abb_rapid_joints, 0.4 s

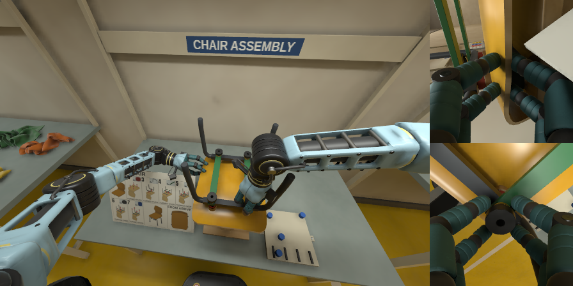R joints 108 37 -108 128 -83 76 -46, 340 -86 1059, 0 0 -100, 68 -73 0, 19, tips 19 -18 132, 19 18 131, -19 18 131, -19 -18 131. L joints 56 36 -82 55 -19 73 61, 512 88 979, -11 -98 -17, 10 16 -98, 1, tips 19 10 130, 19 -7 130, -19 -7 130, -19 11 130. Torso joints 798. Base. Camera 137 8 1502, 72 6 -70, 8 -100 0
T_ROB_R: MoveAbsJ [108.1,37.3,-108.0,128.1,-82.8,76.0,-45.6], vmax, fine, tool0;
T_ROB_R: g_MoveTo 19.5;
T_ROB_R: Set_thumb [18.6,-18.1,131.5];
T_ROB_R: Set_index [18.6,17.6,131.3];
T_ROB_R: Set_middle [-18.6,18.1,131.3];
T_ROB_R: Set_ring [-18.6,-18.3,131.4];
T_ROB_L: MoveAbsJ [56.0,35.9,-82.0,54.9,-19.0,72.8,61.1], vmax, fine, tool0;
T_ROB_L: g_MoveTo 0.7;
T_ROB_L: Set_thumb [19.3,9.9,129.7];
T_ROB_L: Set_index [18.6,-7.0,130.2];
T_ROB_L: Set_middle [-18.6,-6.6,130.5];
T_ROB_L: Set_ring [-18.6,10.7,129.9];
Set_torso [797.7];
Set_base [0.0,0.0,0.0];

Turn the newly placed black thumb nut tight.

T_ROB_R: MoveAbsJ [106.8,37.4,-106.8,128.0,-83.3,77.0,-69.3], vmax, fine, tool0;
T_ROB_R: g_MoveTo 17.4;
T_ROB_R: Set_thumb [18.8,-17.6,131.9];
T_ROB_R: Set_index [18.6,16.9,131.5];
T_ROB_R: Set_middle [-18.6,17.6,131.4];
T_ROB_R: Set_ring [-18.6,-16.5,131.0];
T_ROB_L: MoveAbsJ [56.3,36.3,-82.2,55.7,-19.4,72.2,61.5], vmax, fine, tool0;
T_ROB_L: g_MoveTo 0.0;
T_ROB_L: Set_thumb [19.0,-15.1,113.7];
T_ROB_L: Set_index [17.6,25.0,109.2];
T_ROB_L: Set_middle [-19.6,26.5,107.5];
T_ROB_L: Set_ring [-19.6,-30.3,91.9];
Set_base [0.1,-0.1,0.0];
